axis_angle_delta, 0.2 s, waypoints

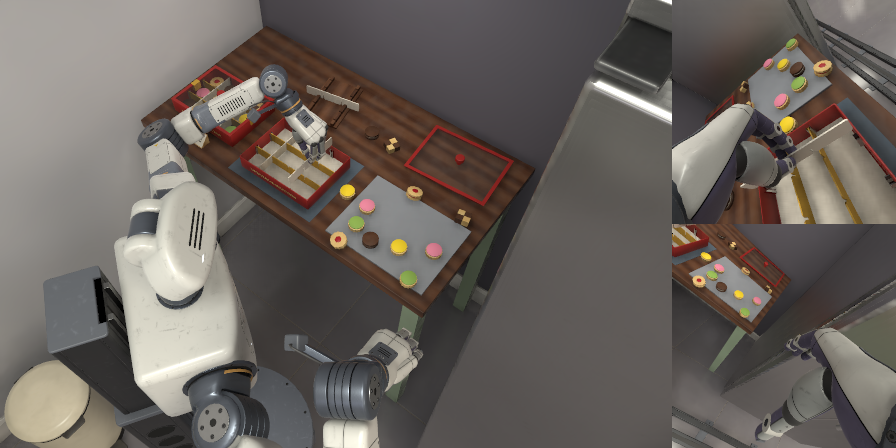R 320 -231 335, 0 0 -100, 82 57 0, 96, tips 15 -12 123, 21 106 124, 4 106 125, -13 107 122, -28 104 102. L 410 439 89, 4 -5 -100, -53 84 -7, 0, tips 15 -39 124, 24 -52 125, 7 -52 125, -11 -42 56, -22 -42 51. Base. Camera 166 -507 1238, 17 52 -83, 94 -33 -1

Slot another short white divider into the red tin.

right position: 0.0 0.0 0.0
left position: 0.0 0.0 -0.1; rotation: -0.26 0.63 -0.73 0.4; gripper: 0.0; thumb: 0.1 -1.0 -0.3; index: -0.1 0.4 -0.2; middle: -0.1 0.6 -0.3; ring: 0.0 0.0 0.0; little: 0.0 0.0 0.0
base: 0.0 0.0 0.0
